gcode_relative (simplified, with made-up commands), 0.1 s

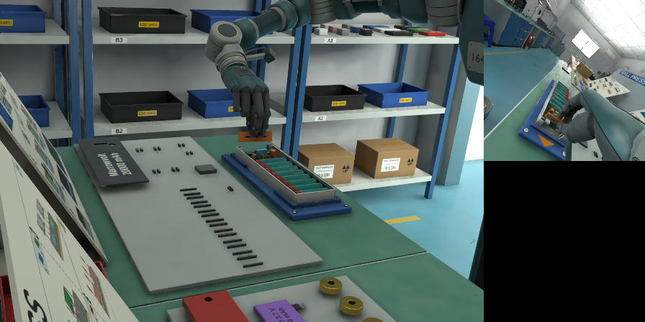R 458 -228 68, 3 35 -94, -1 94 35, 0, tips 15 40 124, 24 54 125, 6 54 125, -10 43 56, -22 42 51. Base. Camera 987 770 419, -42 -84 -35, -90 42 7

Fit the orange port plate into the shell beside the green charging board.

G4 P0
